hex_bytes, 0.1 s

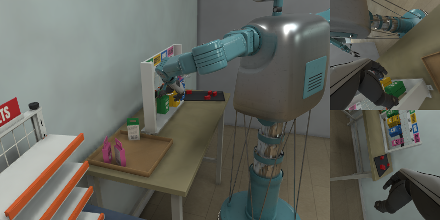R 618 551 1771, -6 85 52, -100 -4 -5, 24, tips 15 20 124, 15 74 126, 6 43 74. L -3 466 1208, -46 69 56, -88 -29 -38, 67, tips 15 -6 125, 24 -88 126, 7 -88 126. Base. Camera 703, -1 40 91, 100 4 0

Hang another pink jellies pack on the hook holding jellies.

800800800800800800BF48008008008008008008008008008408967FB78281671A4C5800800800800800800800800800800800800
